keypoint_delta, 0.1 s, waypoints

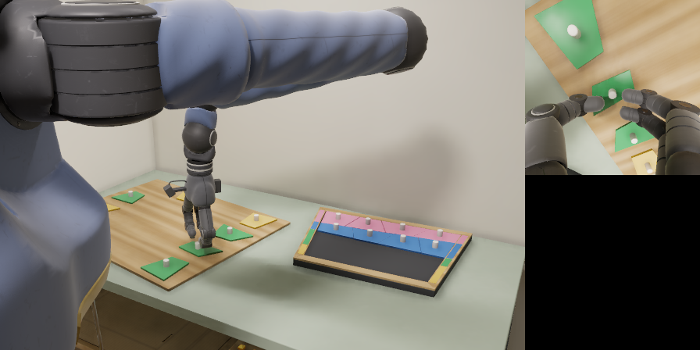R -152 564 1135, -4 100 4, -37 -5 93, 24, tips 0 -24 158, 15 23 160, -15 23 160. Base. Camera 600, 0 33 94, 100 0 0

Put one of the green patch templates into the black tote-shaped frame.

R500504500498500505502501494t500505500i500495500m500495500 B500500500
